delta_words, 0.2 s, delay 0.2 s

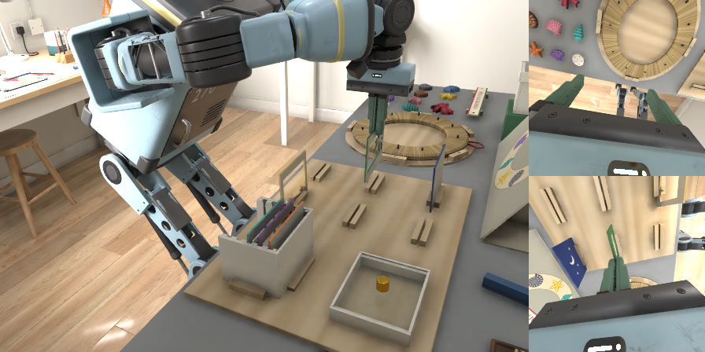R 198 331 783, 0 100 0, -88 0 48, 2. L 294 263 1148, 0 100 0, -48 0 -88, 110. Base. Camera 474, -2 48 88, 100 5 0

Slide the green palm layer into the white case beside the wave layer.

R left 61 up 45 near 59 tipnear 1 tipleft 1 close 1 L near 1 B500500500
